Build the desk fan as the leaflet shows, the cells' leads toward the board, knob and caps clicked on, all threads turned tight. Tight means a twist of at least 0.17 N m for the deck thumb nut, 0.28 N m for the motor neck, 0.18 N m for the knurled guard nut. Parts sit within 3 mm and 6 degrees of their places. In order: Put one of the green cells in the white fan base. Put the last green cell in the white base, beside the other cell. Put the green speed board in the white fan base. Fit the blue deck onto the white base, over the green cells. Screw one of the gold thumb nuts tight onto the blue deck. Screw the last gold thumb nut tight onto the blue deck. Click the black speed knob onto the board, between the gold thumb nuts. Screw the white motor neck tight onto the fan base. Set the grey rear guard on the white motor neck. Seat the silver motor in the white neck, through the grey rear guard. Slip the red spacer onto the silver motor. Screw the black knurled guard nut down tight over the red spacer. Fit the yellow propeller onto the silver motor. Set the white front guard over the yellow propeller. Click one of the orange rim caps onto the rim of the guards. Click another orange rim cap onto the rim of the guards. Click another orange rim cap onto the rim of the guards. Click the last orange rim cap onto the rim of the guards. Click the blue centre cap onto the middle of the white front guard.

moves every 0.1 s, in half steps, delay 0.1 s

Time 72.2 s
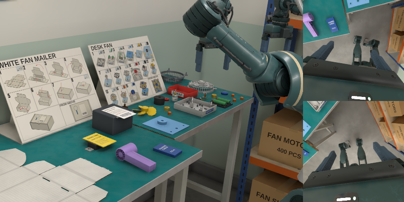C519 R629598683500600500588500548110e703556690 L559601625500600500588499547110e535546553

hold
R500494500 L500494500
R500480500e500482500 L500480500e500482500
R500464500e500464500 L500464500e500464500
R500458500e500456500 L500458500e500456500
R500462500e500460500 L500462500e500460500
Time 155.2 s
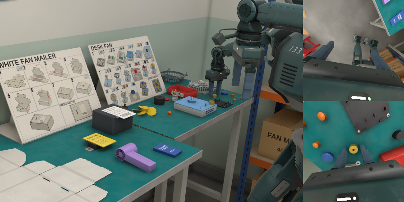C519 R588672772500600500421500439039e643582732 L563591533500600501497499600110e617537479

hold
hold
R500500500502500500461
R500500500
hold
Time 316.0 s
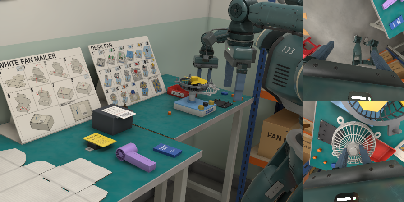C519 R572651756500600500400500493034e636569729 L557591530500600500497500600110e611537477

R575426508
R574420492498502500500
R563420472498504500500e569466462
R534432443500504498500e554472465
R503446421500504498500e533476474
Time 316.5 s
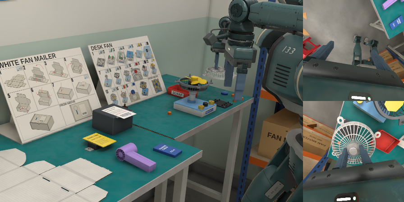C519 R590630753500600500400500495034e654558720 L557591530500600500497500600110e611537476

R476454409500506498500e511478485
R457458407498506500500e492488500
R439468417498508500500
R426482433498510500500
R418502446498510498500
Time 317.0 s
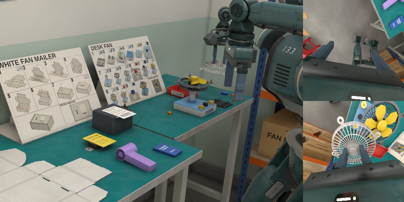C519 R580619730500600500400500501034e656554718 L558591529500600500497500600110e611537476

R418516463500508500500
R419528477
R425534486500502502500
R441528493
R460518497
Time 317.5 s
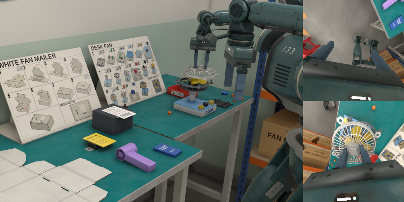C519 R558626721501600500400501506034e633563728 L557591530500600500497500600110e611537476

R479510498
R494504499500500500500
hold
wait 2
R501500504
R502502508
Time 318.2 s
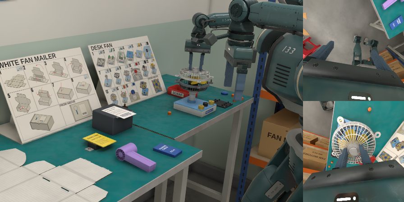C519 R556627721500600500400500506034e630565729 L557591530500600501497499600110e611537476

R502504510
R502504508502500498500
R501506504
R500510500
R500510500
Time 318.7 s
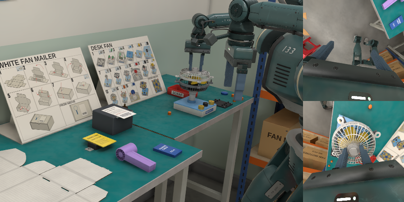C519 R556628723501600500400501506034e630565729 L557591530500600501497499600110e611537476

R500510500
R500510500
R500510500
R500510500
R500510500
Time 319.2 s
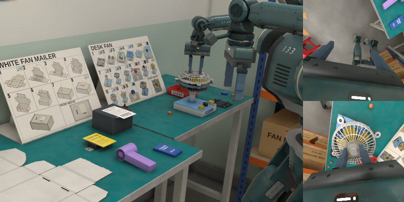C519 R556631723501600500400501506034e629565729 L557591530500600501497499600110e611537476

R500508500
R500506500
R500506500
R500506500
R500508500
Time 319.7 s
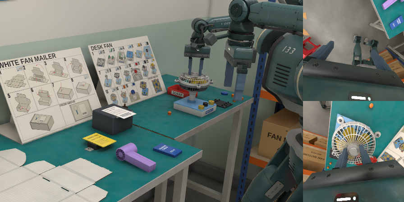C519 R556633723501600500400501506034e629565729 L557591530500600501497499600110e611537476

R500500500500500500500
hold
hold
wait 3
R500500500500500500511
hold
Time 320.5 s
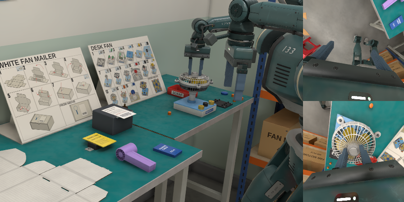C519 R556633723501600500400501506034e629565729 L557591530500600501497499600110e611537476

hold
hold
hold
R500490500
R500474500
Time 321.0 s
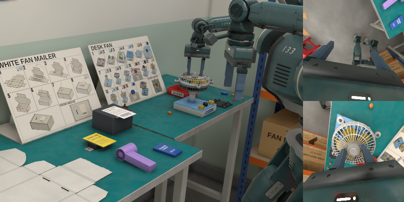C519 R556633723501600500400501506045e629565729 L557591530500600501497499600110e611537476

R508458508500490498500
R519450520500474500483
R542464542498462500500
R563490564498454500500
R576514575500452500500
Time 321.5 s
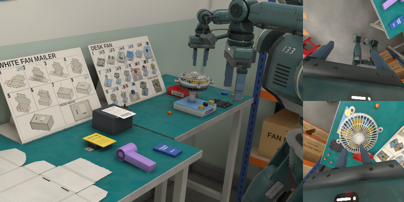C519 R562623730501600500401501484031e635561727 L557591529500600501497499600110e611537476

R579530579500452500500
R579540579500456500500e544494484
R577546577500462500500e537506490
R572554574500468500500
R569564571500474500500
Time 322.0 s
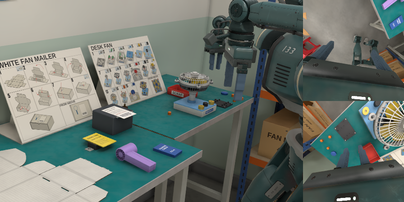C519 R583633751500600500415500447028e648557722 L557591530500600501497499600110e611537476

R566570567500478500500
R566572565502476500500
R565572563502472500500
R565570563500468500500
R562564556500470500500
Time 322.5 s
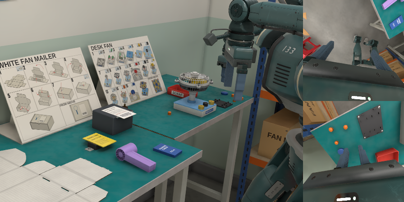C519 R601653770500600500430500428028e650562723 L557591530500600501497499600110e611537476

R556556549502474500500
R541542538502480500500e493532508
R530528526500486500500e497526505
R517516513500492500500
hold
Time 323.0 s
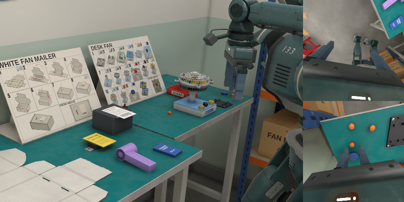C519 R613665781500600500446500416028e648571726 L557591530500600501496499600110e611537476

hold
hold
R500516500
R500530502
R498534500
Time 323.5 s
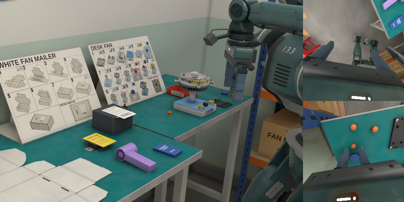C519 R613669781500600500446500416028e646573727 L557591530500600501497499600110e611537476

R500528500
R500516500
hold
hold
R500498500500498500472
hold
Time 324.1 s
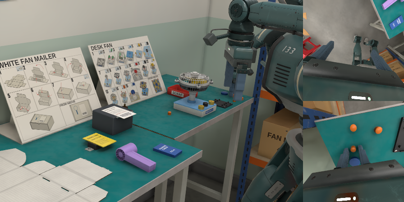C519 R613673781500600500446500416028e644575727 L557591530500600501497499600110e611537476

hold
hold
hold
hold
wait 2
R500490500
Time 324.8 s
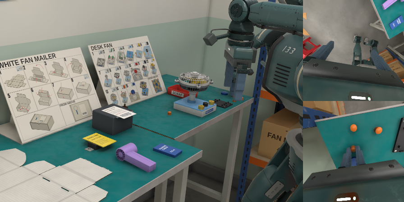C519 R613672781500600500447500415014e644575727 L557591530500600501497499600110e611537476

R497474497500496500500
R489452480500470500500
R476436458500442500500e541470483
R461434433498428500500
R448442413498426500500
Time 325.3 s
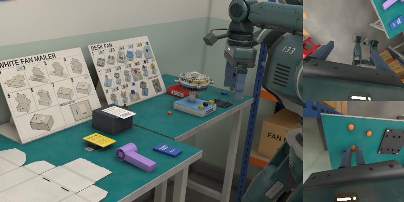C519 R610661775500600501474501404014e650569725 L557591530500600500497500600110e611537476

R444450404498428498500
R445452402498428498500e521474483
R447452399498426500500e519484485
R448452397498426500500e514488489
R452450396498426500500e507490492
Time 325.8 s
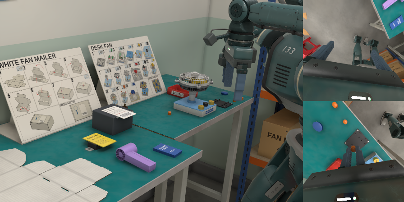C519 R595646748500600501542501409014e658561720 L557591530500600500496500600110e611537476

R454452395496426499500e502494498
R452454394496426499500e491502506
R450458394498426498500e479508515
R444466394498428500500e464516524
R439474399498432500500
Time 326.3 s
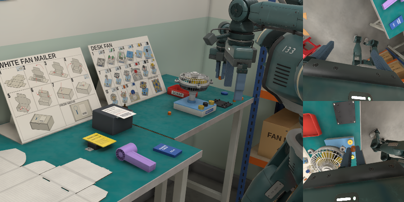C519 R583634719501600501591500458014e656560720 L557591530500600500497500600110e611537476

R431488419498434498500
R427502440498438498500
R439510466498452500500
R457510483498468500500
R478506495500484500500
